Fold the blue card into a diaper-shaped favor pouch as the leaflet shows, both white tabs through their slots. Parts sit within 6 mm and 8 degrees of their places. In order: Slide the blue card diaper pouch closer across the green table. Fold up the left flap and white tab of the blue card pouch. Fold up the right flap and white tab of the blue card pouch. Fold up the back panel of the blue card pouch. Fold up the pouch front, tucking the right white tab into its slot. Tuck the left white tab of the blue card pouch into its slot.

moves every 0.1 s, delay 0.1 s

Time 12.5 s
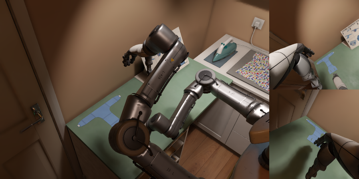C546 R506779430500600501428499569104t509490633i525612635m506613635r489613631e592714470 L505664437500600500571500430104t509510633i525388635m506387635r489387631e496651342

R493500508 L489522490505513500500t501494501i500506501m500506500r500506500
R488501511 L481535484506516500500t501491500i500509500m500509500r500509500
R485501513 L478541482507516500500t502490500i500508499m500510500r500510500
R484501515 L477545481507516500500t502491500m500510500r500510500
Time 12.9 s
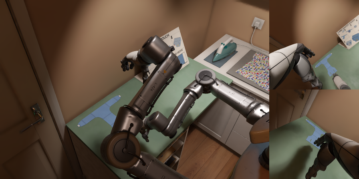C546 R503779433500600500428499569104t509490633i525612635m506613635r489613631e592714470 L501673434500600505560504420093t510503634i525395637m506393635r489393631e488659333

R485501515 L478546482507516499500t502491500i500505499m500511500r500510500e475541457
R486501515501500501500 L480546483506517499500t502490500i500507500m500511500r500510500e481539458
R486501515 L480546483506517499500t502489500i500510500m500511500r500510500
R485501516 L480547484507516499500t502489500i500510500m500510500r500511500
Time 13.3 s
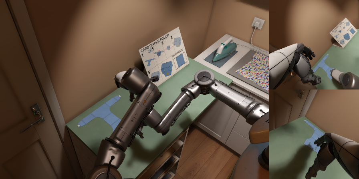C546 R496780440500600501428499569104t509490633i525612635m506613635r489613631e590715469 L491692427502599515540513409069t512491634i525404635m506407635r489407631e477675315

R485501516e496501496 L480547484507516500500t501491500i500510500m500505500r500505500
R485501516e494500495 L481548485507516500500t500498500i500505500m500505500r500505500
R486500516e495502495 L482548485507516500500t500498500i500505500
R486501516e493503494 L483548486506516499500t500497500i500502500m500501500
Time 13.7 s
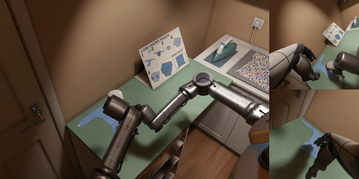C546 R489781446500600501428499569104t509490633i525612635m506613635r489613631e588715467 L482712421507597523518522404048t514480634i525416635m506417635r489416631e474691299

R486501516 L483548487506516499500t501485498i500509499m500504499
R485502516 L484550488506516500500t500499500i500502500m500501500
R485501515 L485549489507516500500
R486502515 L486549489507516500500t499507501
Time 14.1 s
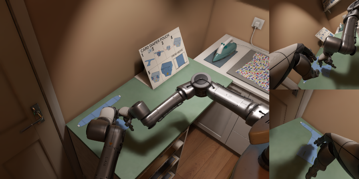C546 R482782453500600501428499569104t509490633i525612635m506613635r489613631e585716465 L475733415513595530495531405034t515472633i525422635m506421635r489418631e474703289

R486502516 L487549490506516500500m500499500
R485502516 L489550491506516501500e500541508
R486502516 L490552492506516501500e501543513
R486503515 L492552494506516500500
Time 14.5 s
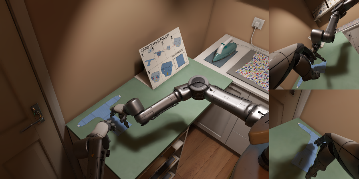C546 R476783459500600501427499569104t509490633i525612635m506613635r489613631e582718461 L470751412520592534476539411043t514479634i525420635m506420635r489418631e474718288

R486503515 L493551495506516500500
R488503513 L495546496506516501500
R490503512 L497541497506516501500
R494503508 L499531499506516501500
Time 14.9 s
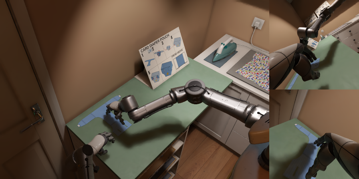C546 R469785466500600501427499569104t509490633i525612635m506613635r489613631e577720456 L466775409530588538455548425043t514479634i525420635m506419635r489418631e476737295

R496503505 L500521500505515501500e502515534
L501510501503510501500
hold
hold
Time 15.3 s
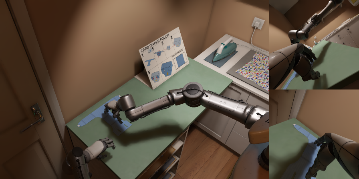C546 R466787469500600501428499569104t509490633i525612635m506613635r489613631e575721453 L465785409537585538441553439043t514479634i525420635m506419635r489418631e477745305

L502498499
hold
hold
R502500500
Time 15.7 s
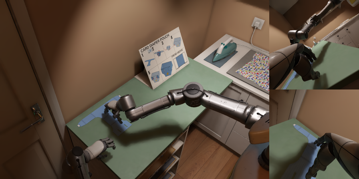C546 R466787469499600501428499569104t509490633i525612635m506613635r489613631e575721453 L465785409537585538440553439043t514479634i525420635m506419635r489418631e477745306

L503498500500500500500
hold
hold
hold
R503511499e497507494
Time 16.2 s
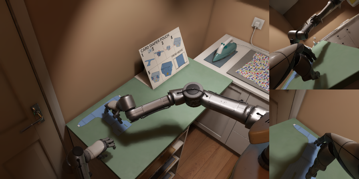C546 R466787469499600501428499569104t509490633i525612635m506613635r489613631e575722453 L466785409537585538441553439043t514479634i525420635m506419635r489418631e477745305

R504523498e496514492
R504523498e497516492
R503515499e497512493
R502508500500500501500
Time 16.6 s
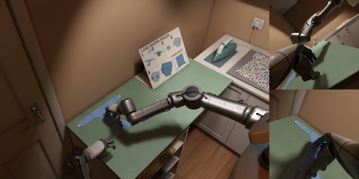C546 R467793468499600501427499569104t509490633i525612635m506613635r489613631e575725452 L466785409537585538441553439043t514479634i525420635m506419635r489418631e477745306

R503504499
R510502492
R519502483
R529502475
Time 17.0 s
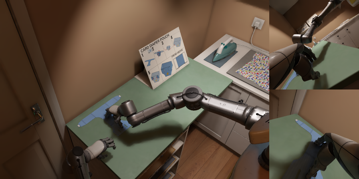C546 R468797467498600502428498569104t509490633i525612635m506614635r489613631e576727453 L466785409537585538441553439043t514479634i525420635m506419635r489418631e477744306

R535502469e519498521
R537501466m500498501e517498518
R537502465e517501515
R537502466e514502512
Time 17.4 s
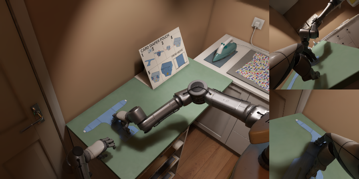C546 R480797455498600502428497569104t509490633i525612635m506613635r489613631e584725462 L466785409537585538441553439043t514479634i525420635m506419635r489418631e477745306

R538502466m500498500e512502510
R538502465t500499500e511504508
R537502465e508506505
R537502466t500499500e506507503 L501498500
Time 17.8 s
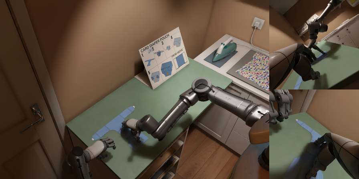C546 R495797441497600502428497569104t509490633i525612635m506613635r489613631e590726468 L466785409537585538441553439043t514479634i525420635m506419635r489418631e477745306

R537502466e504505502
R537502466499501499500e503506501
R537502466e501508499
R534502468
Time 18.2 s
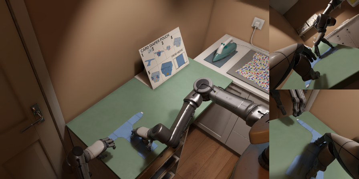C546 R509797427497600501428497569104t509490633i525612635m506613635r489613631e593728469 L466785409537585538441553439043t514479634i525420635m506419635r489418631e477745306

R529502472t500498499
R523502479
R517502485
R510502492
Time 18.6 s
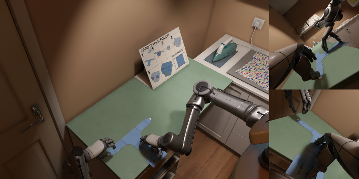C546 R520797417497600501428497570104t509490633i525612635m506613635r489613631e593732468 L466785409537585538441553439043t514479634i525420635m506419635r489418631e477745306

Rm500497501
hold
Rm500496501
L501500500
R503499499502500502500m500495501e498498499 L501504500
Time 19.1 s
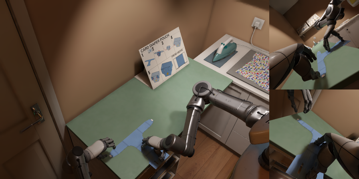C546 R523797414498600502428497570104t509490632i525612635m507614635r489613631e593733468 L466785409537585538441553439043t514479634i525420635m506419635r489418631e477745306

R504497498505499505500t500500499 L501509500
R505495497507499507500t500501500 L500514501500499500500
R505496496508500508500t500501501m500502500 L501516502
R504497497507500507500 L506512506
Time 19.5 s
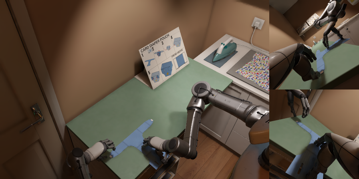C546 R523796414492599508428489569104t509490632i525612635m507610636r489613631e592732467 L465789409537585538441553439043t514479634i525420635m506419635r489418631e478747307

R502498499505500505500 L511506511
R502499500502500503500 L514501513
R502500500500500501500 L513499512
R500501501496500496500 L508498507
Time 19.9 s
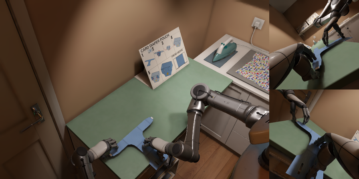C546 R524795413484598515429478567104t509490633i525612635m507612636r489613631e590734465 L469793414537585538441553439043t514479634i525420635m506419635r489418631e479749309

R498502502493500492500e504494505 L503499502t500498500i500501500m500502500r500502500
R498503503491500490500 L499501497t501494500i500505500m500505500r500505500
R498504503490500490500 L496503494t501491500i500508500m500508500r500508500
L497503495t501495500i500505500m500505500r500505500
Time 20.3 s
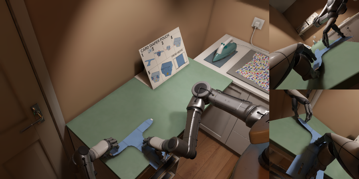C546 R523797414495600505428493569104t509490633i525612635m507612636r489613631e592733467 L469793414537585538441553439036t514475634i525423635m506423635r489422631e479750310

Lt501496500i500505500m500505500r500505500
R501502500499500500500m500501500 Lt500499500i500501500m500501500r500504500
Lt501492498i500505499m500502499
Lt501484496i499509498m500504499
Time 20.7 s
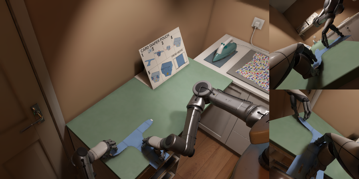C546 R523797414498600501428498569104t509490633i525612635m506612635r489613631e593732468 L469794413537585538441553439026t515470634i525429635m506428635r489429631e479750310

Lt502480494i499511497m500506498
Lt501485495
Lt498513503i501494502m500498501e499497503
Rm501501500 L501499497500499500500t497518505i501493502
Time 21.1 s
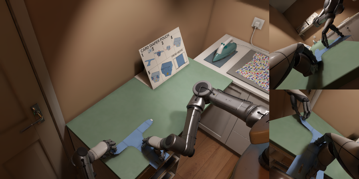C546 R523797414498600501428498569104t509490633i525612635m506612635r489613631e593732468 L469794413537585538441553439003t518454630i524436633m506434633r489430631e479750310

L501498495499498500500t497518505i501492502
L502499495496499503500t499505501i500498500
L502499499492500508500t500499500i500501500
Rm501501501 L503500502488500511500t500498500
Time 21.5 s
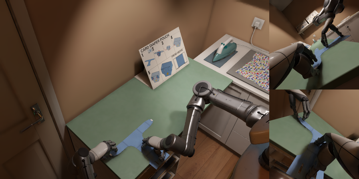C546 R523797414498600501428498569104t509490633i525612635m506613635r489613631e593732468 L469794411534587535441549436024t515470635i525429635m506430635r489430631e479748307

L503500503486500513500t500499500
L504501503486500514500
L504501503486500514500
Rm501502500 L504501503486500514500e494479512
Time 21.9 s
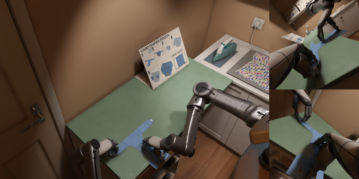C546 R523797414498600501428498569104t509490633i525612635m507612635r489613631e593732468 L469795412516597517434524429022t515468634i525430635m506430635r489430631e476741308

L504501504486500514500e495480516
L504502503488500511500e497485515
L503502502491500508500
L503502501m500500501
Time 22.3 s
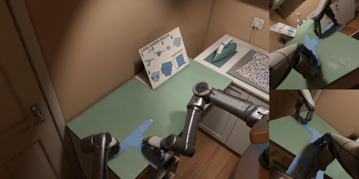C546 R523797414498600501428498569104t509490633i525612635m507613635r489613631e593732468 L469796412499600499432499427023t515469635i525431635m506430635r489430631e474733313

Rm500501501 L502503501498500502500t500499500i500501500r500501500
L503503501t500498499r500503500
L503503501t501493498i500502499r500505500
L503503502t501488497i499504499m500501500
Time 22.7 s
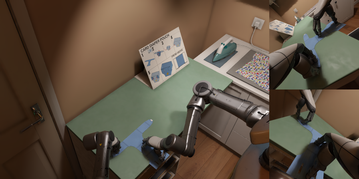C546 R523797414498600501428498569104t509490633i525612635m506613636r489613631e593732468 L470796413496600496432495427021t515469634i525432635m506432635r489432631e474732315

L504502502t501486497i499505499
L504502502t501489497i499503499r500501500
L504501502t500498500i500501500r500502500
Rm500502500 L503501502t499500500
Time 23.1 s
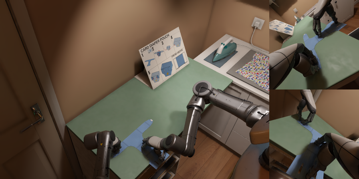C546 R523796414498600501428497569104t509490633i525612635m506613636r489613631e593732468 L471797414496600496432494427006t517457632i524437633m506434634r489435631e474732316

Lt499500500i500500501m500499500
L502501500503500497500t499497499i500501500m500500501r500501500
L501501499506500494500t500496499i500501500m500501500r500501500
L499501498508500493500t500495499i500502500
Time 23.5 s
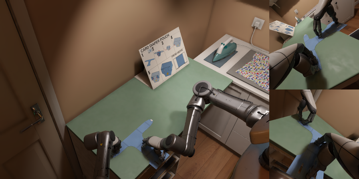C546 R523797414498600501428498569104t509490633i525612635m506613636r489613631e593732468 L471796414499600498432498427006t517458632i524438634m506434634r489437631e474733316

Rt500499500m501501500 L499502499508500493500t500495499m500502500r500501500
L501502500506500494500t500495499r500501500
Lt500496499i500502500m500502500r500502500
Rm501501500 L502502501t500496499r500502500
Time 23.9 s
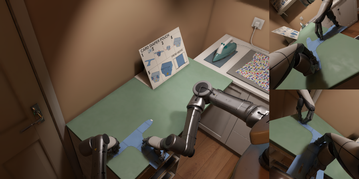C546 R523797414498600501428498569104t509489633i525612635m506613635r489613631e593732468 L471796414507599507432510427000t518455632i524440634m506436634r489438631e474736312

Lt500496499
L504502502501500499500t499499500i500499500r500499500
Rm501501500 L505501503502500498500t498506502i500496501m500498501r500496500
Rt500501500 L504501503502500498500t498510502i501493501m500496501r500494500
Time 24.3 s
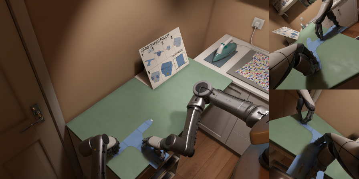C546 R523797414498600501428498569104t509489633i525612635m506613635r489613631e593732468 L471796414507599507432510427000t518455632i524441634m506437634r489439631e475736312

L503501501502500498500t498509502i501494501r500495500
L501500500t498509502
L499498498t498509502
L497497497t498509502
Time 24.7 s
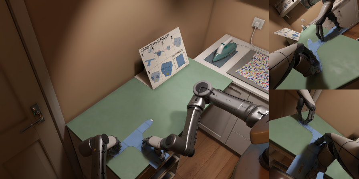C546 R523797414498600501428498569104t509490633i525612635m507613635r489613631e593732468 L472796415509599509433513427013t517462634i525434635m506433635r489433631e475737312

Rt500502500 L497496496t499506501
L497496495t500501500
Rt500502501 L497497495t501497499
Rt500502501 L497496495499500501500
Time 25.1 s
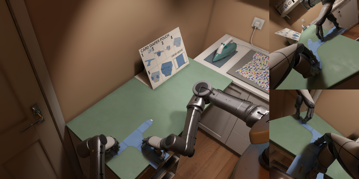C546 R523797414498600501428498569104t509491633i525612635m507613635r489613631e593732468 L470794413510599510433514427020t515469635i525434635m506433635r489433631e475736311

Rt500503501 L497493495497500503500t500499499i500498500m500498500r500498500
Rm500501501 L497482496494500506500t500502500i500496500m500496500r500496500
L498473497492500508500
Rt500502500 L500478499494500506500
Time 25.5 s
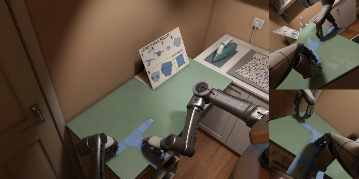C546 R523797414498600501428498569104t509492633i525612635m506613635r489613631e593732468 L468790411504600504432506427021t516468634i525431635m506430635r489430631e474733310

Lt500501500
hold
L500499500
Rt500501500
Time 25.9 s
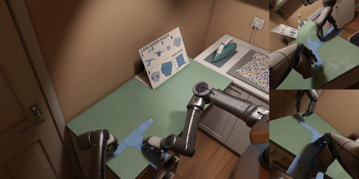C546 R523797414498600501428498569104t509493633i525612635m506613636r489613631e593732468 L467786410500600500432500427023t515469634i525430635m506429635r489429631e473729311

Rm501500500
R502499501499497498500t501506502i500497501m500497500r500497500 L504498498502499499500r500502500e500499496
R501492501499492496500t501508501i500494501m500493500r500493500 L508495493507498497500t500495499i499502500m500501500e500500483
R501484502498489495500t502510500i500491500m500490500r500491500 L513492487512497496500t500499500i500501500r500501500
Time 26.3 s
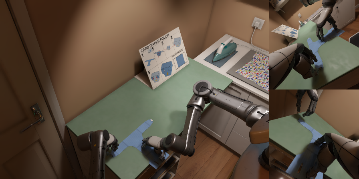C546 R523796414500600501426499567099t510496634i525610636m506612635r489611631e593732468 L468786410501600502433503426023t515469634i525430635m506429635r489430631e473728310

R501475503497487496500t501508500i500490500m500489500r500490500e509474512 L518491483513496495500t500497500i500501500
R501471505496487496500t501508500i500491500m500490500r500490500e512470514 L522491482514496495500t501491498i500505499m500503499
R501472509496487496500t501509500i500491500m500490500r500490500e513469513 L524492482514496495500t500501500i500501500m501500500
R501474512496487496500t502510500i500490500m500490500r500490500e516474513 L524494482513496494500m500500501
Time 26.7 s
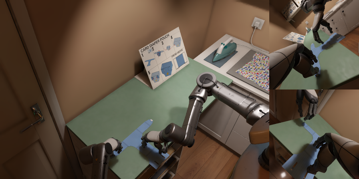C546 R523786415506600497415507552074t511507634i525597636m506598635r489598631e596721472 L475782404507597522438521425013t517462633i525434635m506432635r489431631e474729294

R502474515496487497500t502509500i500491500m500489500r500489500e520475514 L525496483513497494500i500498501m500500501
R502476518496488498500t501508500i500491500m500489500r500489500 L526497484514497494500
R502478520495488499500t500502500i500496500m500495500r500495500 L526498484514496495500
R502481523495488500500t500502500i500495500m500495500r500496500 L527499484513496495500
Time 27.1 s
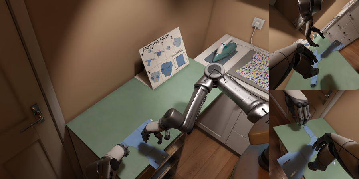C546 R524776422511599494407513535050t513519634i525585636m506584635r489584631e604711478 L485780397512591540444540427020t516468634i525432636m507432636r489431631e478732278

R503485525495488500500m500499500 L528501485513497494500
R503488527495488501500t501511498i500492499m500496499 L528502486514497494500
R502490528494488502500t500501500i500498500m500499500 L527503487514496495500e521523475
R503493528494488503500t500499500 L528504487514496495500e524528477
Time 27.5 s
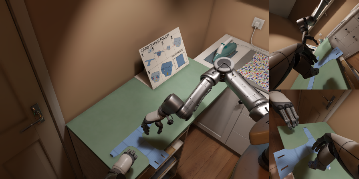C546 R524771432512599489402514517039t514524634i525579635m506580635r489582631e615705483 L496780392516580558452557434020t516468634i525432636m507432636r489431631e485737264

R504495529495489504500i500502500 L528504488514496495500
R504498529495489505500 L528506489513497494500
R503500529495489506500 L528506490513497494500
R504503530495488507500 L529507490514496495500
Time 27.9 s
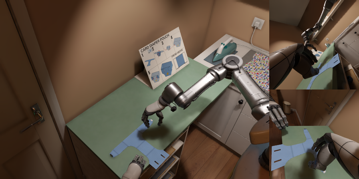C546 R525769444509598483400509499043t514521634i525580635m506581635r489582631e626703486 L508781387518566573460572444020t516468634i525432636m507432636r489431631e497750254

R504504529495488508500 L529508491514496495500
R504506528496488509500 L529510493514496495500e552549493
R504508528496488510500 L528511494514496495500e555547498
R504511528496488511500 L528512496513496495500e559546503
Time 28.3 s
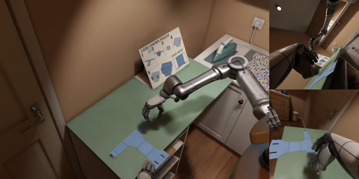C546 R526771456501597477402496481043t514521634i525580635m506581635r489582631e634706488 L519784384517549585469585457020t516468634i525432636m507432636r489431631e517770248

R504513526497488512500 L528512498513497495500e561543508
R504515525498488512500 L527514500513497495500e560538513
R504517523498488513500 L526516502513496495500e558534518
R503520520498487514500 L524518505513496495500e555531523
